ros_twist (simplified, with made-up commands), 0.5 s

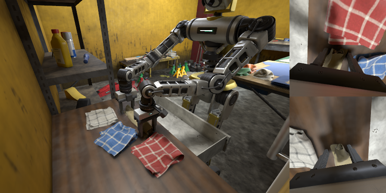R 554 -110 836, 2 0 -100, -100 -3 -2, 59. L 550 101 836, 2 0 -100, 100 3 2, 62. Base. Camera 809 517 1269, -45 -76 -46, -85 52 -2

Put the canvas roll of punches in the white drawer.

right_twist: {linear: {x: 0.000, y: -0.002, z: -0.006}, angular: {x: 0.00, y: 0.00, z: 0.00}}
right_gripper: {position: 0.059}
left_twist: {linear: {x: 0.000, y: -0.001, z: -0.010}, angular: {x: 0.00, y: 0.00, z: 0.00}}
left_gripper: {position: 0.062}
cmd_vel: {linear: {x: 0.000, y: 0.000}, angular: {z: 0.000}}
